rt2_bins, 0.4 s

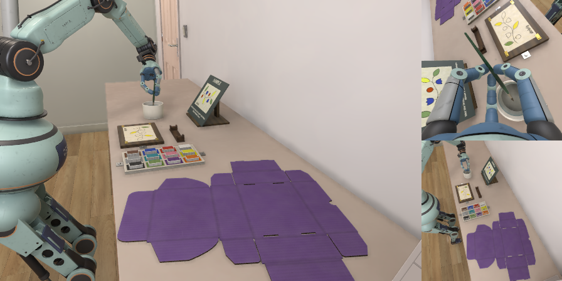R 414 239 130, 0 -77 -64, -48 56 -67, 10, tips 0 -13 146, 10 6 145, -12 7 147. Base. Camera 237 -1127 418, 28 89 -35, 96 -30 0

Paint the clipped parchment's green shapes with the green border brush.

0 122 76 150 132 127 128 255 128 128 128 128 128 128 128 128 128 128 128 128
